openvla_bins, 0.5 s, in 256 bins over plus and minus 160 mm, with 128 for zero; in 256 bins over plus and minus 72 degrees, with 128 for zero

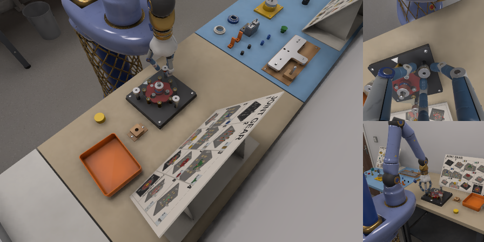R -62 -198 777, -4 48 88, 100 5 1, 34, tips 0 -25 146, 21 12 146, -22 12 146. Base. Camera 1517, 3 -47 -88

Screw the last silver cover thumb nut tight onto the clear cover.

129 128 129 128 130 132 10 128 140 124 113 120 122 143 120 122 128 128 128
